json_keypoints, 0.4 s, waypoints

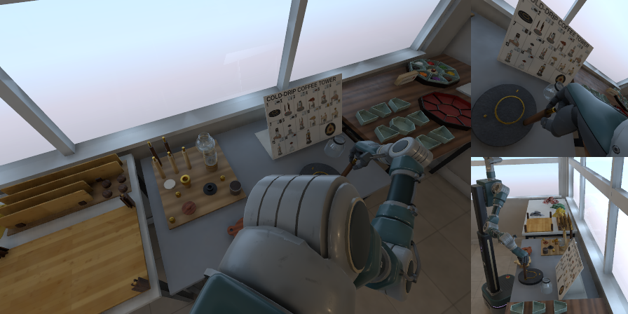R -88 -678 167, 2 -1 -100, 58 -82 2, 9, tips 16 31 124, 15 64 125, 6 45 69, -10 42 62, -21 41 56. Base. Head -61 53. Camera 83 -71 804, 29 -53 -80, -88 -48 0
{"arm": {"points": [-90.8, -676.7, 287.3, -96.7, -666.7, 167.1, -80.3, -690.0, 167.7], "thumb": [15.6, 31.1, 124.3], "index": [15.1, 64.5, 125.4], "middle": [6.5, 44.8, 69.3], "ring": [-10.1, 41.9, 62.0], "little": [-21.4, 40.9, 55.7]}, "base": [0.0, 0.0, 0.000], "head": [-1.070, 0.921]}

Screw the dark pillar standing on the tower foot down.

{"arm": {"points": [-90.5, -676.9, 287.3, -96.1, -667.5, 167.1, -80.6, -689.5, 167.6], "thumb": [1.5, 33.5, 124.5], "index": [28.2, 62.1, 125.5], "middle": [6.4, 44.8, 68.9], "ring": [-10.2, 41.9, 61.6], "little": [-21.4, 41.0, 55.3]}, "base": [-0.1, -0.1, 0.000], "head": [-1.069, 0.921]}
